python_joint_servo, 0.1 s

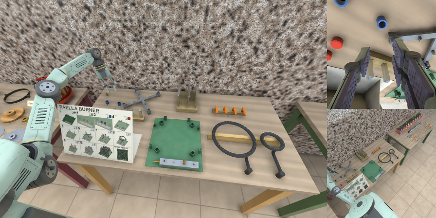R joints -24 112 113 43 39 99 -48, 850 -25 148, -22 -29 -93, 53 -84 13, 34. Torso joints 612. Base. Camera 88 -534 785, 68 12 -72, 14 -99 -3
arm.servo_j([-0.416, 1.951, 1.981, 0.749, 0.675, 1.733, -0.838])
arm.gripper.move(0.034)
torso.move(0.612)
base.move(0.000, 0.000, 0.000)

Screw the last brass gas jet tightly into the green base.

arm.servo_j([-0.417, 1.952, 1.980, 0.750, 0.675, 1.733, -0.837])
base.move(0.007, 0.030, 0.001)
